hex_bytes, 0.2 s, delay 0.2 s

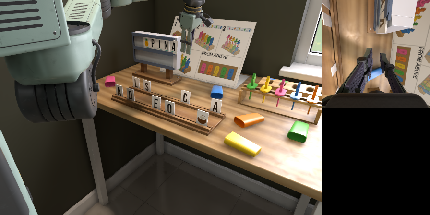R 105 241 953, -6 97 25, 56 -17 81, 17. Camera 426, -1 48 88, 100 2 0

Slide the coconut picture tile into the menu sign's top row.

67764D7B05F96EB785DBB
